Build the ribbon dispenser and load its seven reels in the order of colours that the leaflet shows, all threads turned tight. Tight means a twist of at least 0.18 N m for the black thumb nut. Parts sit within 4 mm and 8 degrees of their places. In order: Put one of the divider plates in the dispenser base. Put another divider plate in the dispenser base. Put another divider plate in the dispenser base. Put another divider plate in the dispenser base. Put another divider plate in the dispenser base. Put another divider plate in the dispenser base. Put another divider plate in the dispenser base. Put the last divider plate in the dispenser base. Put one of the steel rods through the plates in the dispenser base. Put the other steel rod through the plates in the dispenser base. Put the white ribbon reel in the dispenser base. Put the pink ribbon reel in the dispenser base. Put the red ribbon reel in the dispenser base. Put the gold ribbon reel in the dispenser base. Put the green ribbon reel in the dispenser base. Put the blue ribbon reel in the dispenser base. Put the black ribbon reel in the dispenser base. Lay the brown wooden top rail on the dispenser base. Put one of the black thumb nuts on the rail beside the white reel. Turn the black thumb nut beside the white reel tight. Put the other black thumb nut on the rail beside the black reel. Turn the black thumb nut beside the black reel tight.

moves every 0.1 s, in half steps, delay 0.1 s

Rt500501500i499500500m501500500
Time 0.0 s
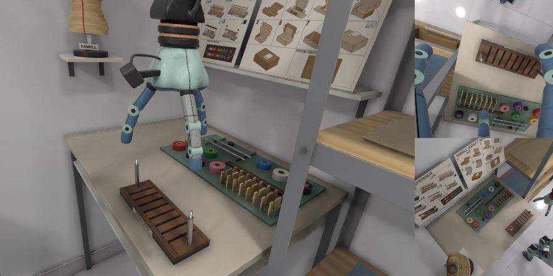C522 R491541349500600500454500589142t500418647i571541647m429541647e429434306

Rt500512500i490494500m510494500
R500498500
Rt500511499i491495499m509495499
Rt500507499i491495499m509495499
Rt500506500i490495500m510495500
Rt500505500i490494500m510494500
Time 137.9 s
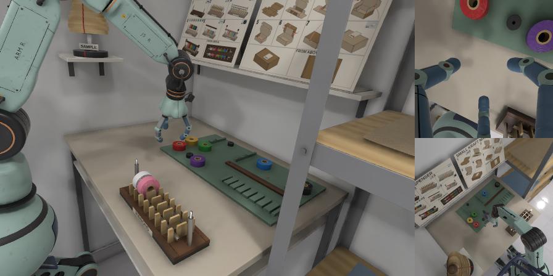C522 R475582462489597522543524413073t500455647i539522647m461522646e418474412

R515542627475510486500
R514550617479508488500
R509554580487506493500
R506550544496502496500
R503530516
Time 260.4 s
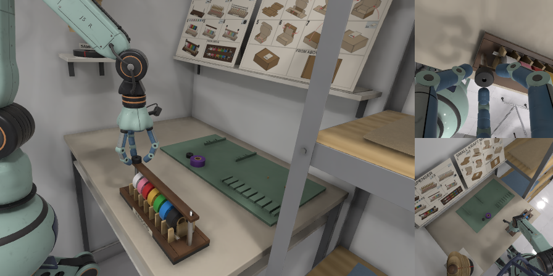C522 R457582411500600500559500419038t500473646i524514646m477513646e389466398

R500500500498380500500
R500500500498380500500
R500500500498380500500
R500500498500378502500
R502500498500378502500
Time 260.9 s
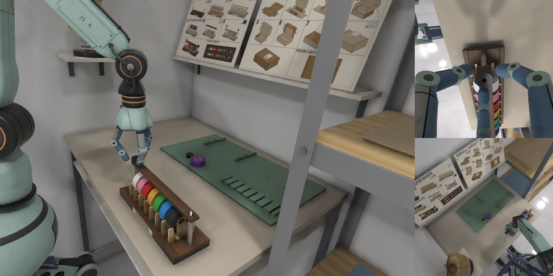C522 R457582411501600500599500517038t500473646i524514646m477513646e389466398

R502500500500380500500
R500500502498380500500
R500500500498380500500
R500500500500382500500
R500500500500382500500
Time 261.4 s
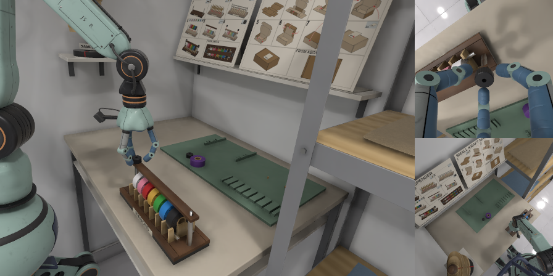C522 R458582411500600500527500596038t500473646i524514646m477513646e390466398

R500500500500380500500
R500500500500378500500t500505500i496498500m504498500
R502500500500380500500
R500502500500382498500m504498500
R500502500498380498500t500504500i496498500m504498500
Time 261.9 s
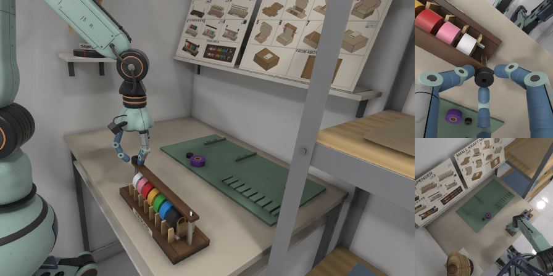C522 R458582411500600500425500566031t500477646i521512646m480512646e390466398

R500500500498396500500t500501500i499499500m501499500
R500500500500476500500t500506498i493496497m508496497
R500500500502564500500t500513494i485491492m516491491
R500500500500608500500t500515493i483490491m518489490
R500500500500616500500t500511495i487493494m513491493
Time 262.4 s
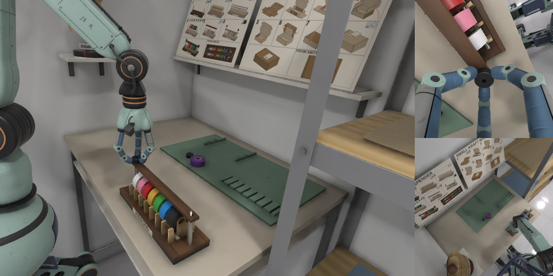C522 R458582411500600500413500550022t500481646i517509645m484510646e390466398

R500500500500616500500t500511495i486493493m514490492
R500498500500616500500t500512494i484492492m515490491
R500498500502614500500t500513494
R500500500502616500500
R500498500500616500500t500512495m515490492
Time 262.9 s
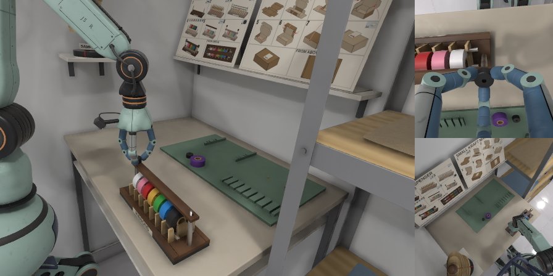C522 R458583411500600500504500600022t500482646i517509645m484510645e390466398

R500498500500614500500i485492493
R500498500502616500500
R500498500502616500500i486493493m514490493
R500500500500614500500t500511495i487494493m513491493
R500500500500616500500t500510496i488494494m512491494
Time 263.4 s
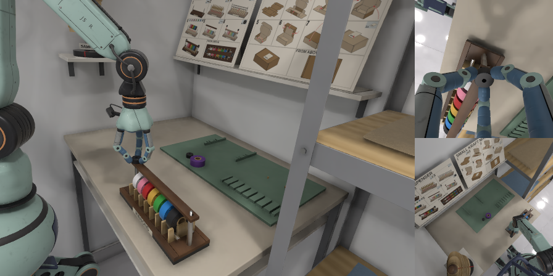C522 R457583411500600500590500544022t500481646i517509646m484510646e390466398

R500500500500616500500t500509496i489495495m511492494
R500498500502614500500m510492494
R500500500502614500500t500508497i490496496m509493495
R500500500500616500500
R500498500500614500500i491496496
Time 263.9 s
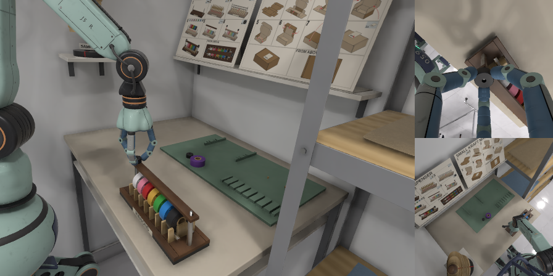C522 R457583411500600500581500442022t500481646i517509646m484510646e390466398

R500500500500616500500t500505498i494499497m504494497
R500500500500616500500i494500498
R500500500500608500500i492502498
R500500500500568498500
R500500500500526498500i492501497
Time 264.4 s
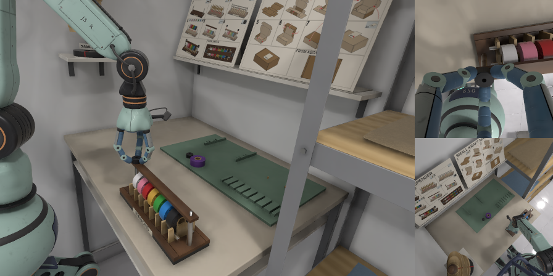C522 R457582411500600500494500400024t500481646i518509646m484511646e390466398

Rt500507497i490500496m505491496
Rt500508497i489499496m507491496
R500500500500506500500t500509496i487497495m510492495
R500500500500542500500t500510496m511492495
R500500500500582500500t500509496
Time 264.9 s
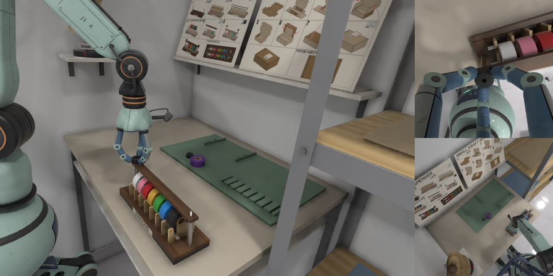C522 R458583411500600500483500401023t500481646i517510646m483509646e390466398

R500498500502602500500t500507497i490498496m507492496
R500498500502598500500i488499496m506490496
R500500498500562500500m505488496
R500500500i487502496m503486496
Ri489502497
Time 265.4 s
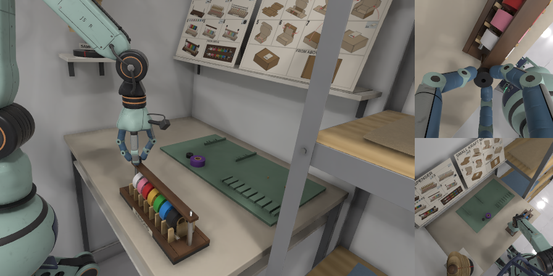C522 R458582411500600500423500437022t500480646i516509645m486513646e390466398

hold
Rt500506498i494500498m504494498
Rt500502499i498499499m503500499
Rt500498500i501499500m501503500
Rt500496500i502500500m499504500
Rt500494500i504501499m498505499
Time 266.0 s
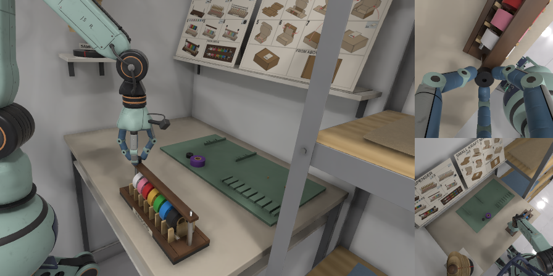C522 R458582411500600500422500437024t500480646i517511646m483511646e390466398

Rt500494500i505503500m495505500
Ri505502500m495502500
Rm496499501
R500500500500494500500
R500500500500452500500m499499500
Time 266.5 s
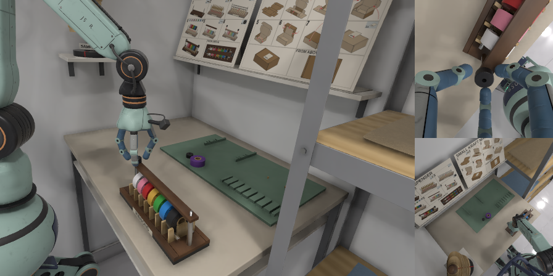C522 R458582411500600500422500437037t500473646i523513646m478515646e390466398

R500498500500408500500
R500498500500388500500
R500498500500384500500m499500500
R500500500498384500500
R500500500498382500500
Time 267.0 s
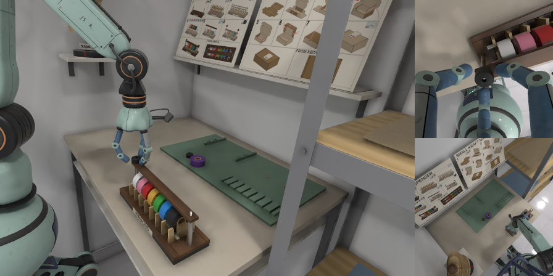C522 R458582411500600500489500401038t500473646i523513646m477514646e389466398

R500500500500386500500
R500500498500384500500
R500500498500382500500
R500500500500382500500
R500500500498382500500
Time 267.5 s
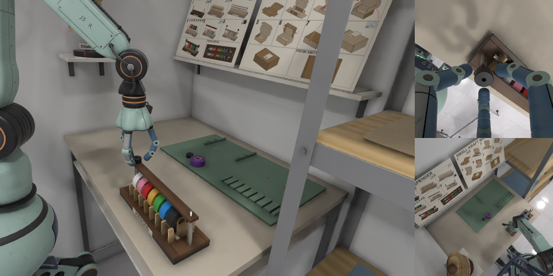C522 R457582411500600500583500444038t500473646i524513646m477514646e389466398

R500500500498384500500t500504500i497498500m504498500
R500500500500384500500
R500500500500386500500t500504500i497498500m504498500
R500502500498384500500t500504500i496498500m504497500
R500502500498398500500t500504500
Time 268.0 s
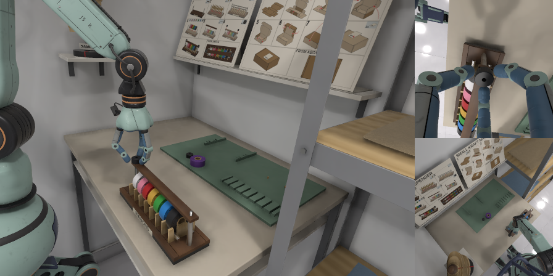C522 R458582411500600500588499548031t500477646i521512646m480512646e389466398

R500500500500474500500t500501500i499500500m500499500
R500500500500558500500t500505498i493496497m507496497
R500500500500596500500t500511495i486492493m515491492
R500500500500596500500t500515493i481489490m520489489
R500500500500562500500i482492490m518488489
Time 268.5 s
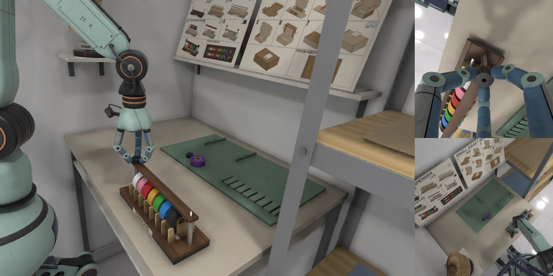C522 R458582411500600500587500550023t500481646i518509645m484511646e390466398

R500500500502522500500t500513494i481496491m513486491
Rt500512494i481498491m511484491
R500498500500502500500i482500493m510483492
Rt500511495m509483492
Ri481501493
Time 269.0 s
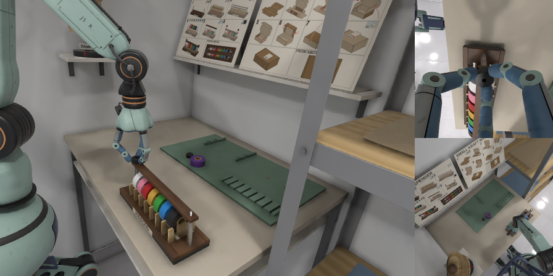C522 R457582411500600500597500524022t500481645i519505645m487513645e390466398

R500500500500508500500t500513494i479500491m512481490
R500500500500548500500t500517491i474497487m516478486
R500498500500584500500t500518491i473497486m517476485
R500498500500564500500i473498487m516476485
R500500498500526500500i473501487m516474485
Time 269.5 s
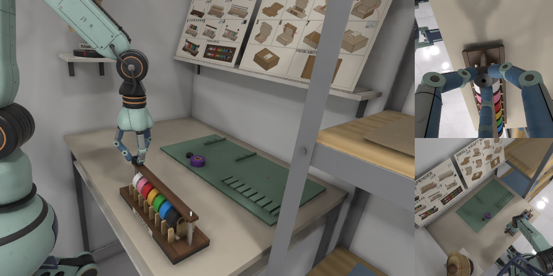C522 R458582411500600500600500492021t500482645i518504645m486514645e390466398

hold
Rt501516492i473504488m514473485
Rt500512494i479500490m516485489
Rt500504498i493500498m505494497
Rt500499500i501500500m500502500
Rt500497500i502502500m498503500
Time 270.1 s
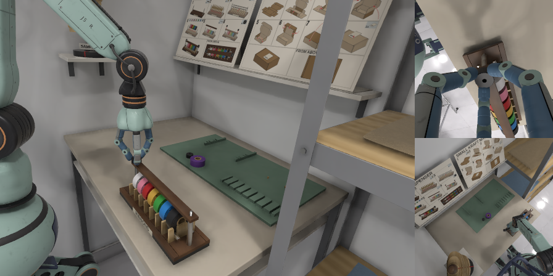C522 R457582411500600499598500481022t500482645i520503645m484510646e390466398

Rt500495500i503504500m496503500
hold
R500500500i502502500
Rt500498500i501503500m498501500
R500498500t500498501i501505501m498500500
R500486500t500498501i500506501m498500500
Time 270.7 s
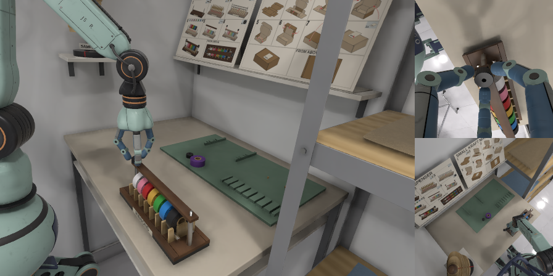C522 R458582411500600500598500481032t500476645i523507645m480514646e390466398

R500474500t500498501
R498468500i500503501m498500501
R500468502t500498501i501502501
R509474515500498500500t500498500
R521482536500492500500i501501500
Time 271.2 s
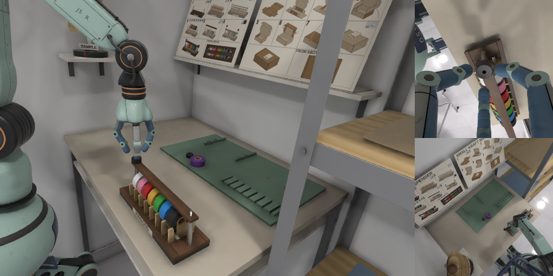C522 R457576411500600500598500481037t500474647i523513646m477514647e385465397

R538498565500478500500
R551512588500462502500m499500500
R558524600500448502500
R561530605502440500500
R561534603502434500500
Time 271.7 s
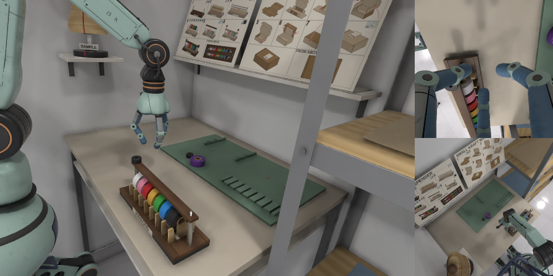C522 R468576429499600499600501507040t500472646i524514646m476514647e400467401

R559538602502432500500
R559544602502434500500
R558548600502436498500
R556552596504444498500
R551556586504456500500
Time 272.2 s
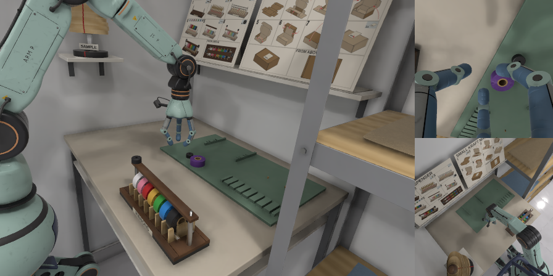C522 R484587457499600499578501563040t500472646i524514646m475514647e422478417

R535554559502474500500
R521546532502488498500
R507526513
hold
hold
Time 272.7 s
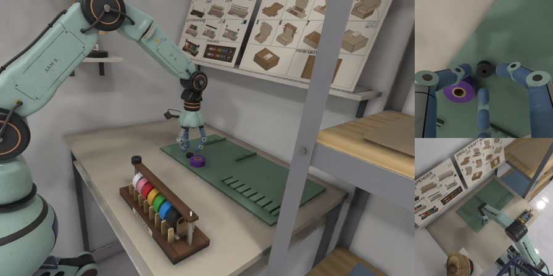C522 R492599471500600500562501578040t500472646i524514646m475514647e433489427

hold
R504514498
R504528498t500504500i496498500m505497499
R504532500
R502528500t500504500i496498500m505498500
